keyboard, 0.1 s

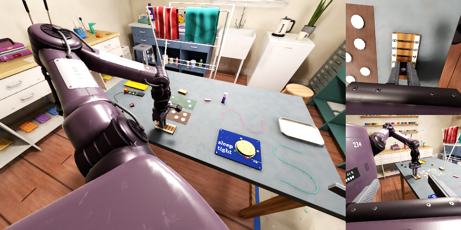R 279 270 16, -76 7 65, 65 -1 76, 110. L -55 525 439, 0 100 0, -40 0 -92, 15. Camera 552, 0 72 70, 100 0 0

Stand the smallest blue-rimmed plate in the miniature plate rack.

L> z10
